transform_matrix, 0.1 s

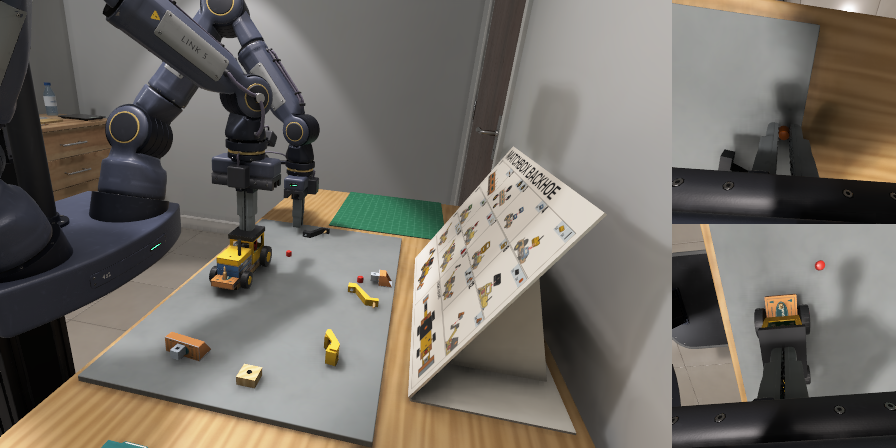R 401 23 104, 0 0 -100, 100 0 0, 1. L 421 283 22, 0 0 -100, -4 100 0, 11. Base. Camera 686 -622 369, -17 92 -35, 98 21 7
right matrix: -0.005 1.000 0.001 0.401 1.000 0.005 -0.001 0.023 -0.001 0.001 -1.000 0.104; gripper: 0.001
left matrix: -0.999 -0.045 -0.001 0.421 -0.045 0.999 -0.002 0.283 0.001 -0.002 -1.000 0.022; gripper: 0.011
base: 0.000 0.000 0.000

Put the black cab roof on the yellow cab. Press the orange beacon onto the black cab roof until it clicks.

right matrix: -0.005 1.000 0.000 0.400 1.000 0.005 -0.001 0.024 -0.001 0.000 -1.000 0.104; gripper: 0.000
left gripper: 0.000
